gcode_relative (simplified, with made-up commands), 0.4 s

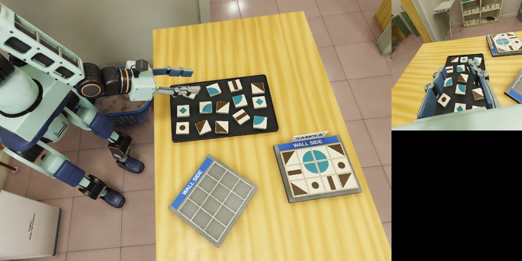R 517 247 225, 64 61 -46, 70 -72 2, 56. Base. Camera 794 -154 880, -26 36 -90, 90 43 -9

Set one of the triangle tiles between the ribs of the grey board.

G91 G1 X9.1 Y11.7 Z-16.0 A-0.8 B1.3 C-5.2 S55.8
